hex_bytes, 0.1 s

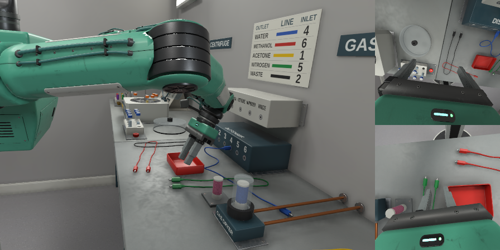R 11 288 709, -44 87 -20, -42 0 91, 32. L -38 80 1148, 0 100 0, 30 0 -95, 110. Base. Camera 360, 1 25 97, 100 -6 0

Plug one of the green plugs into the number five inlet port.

81F7D983577F80A8E2B677FF8047FE800800800000800800800
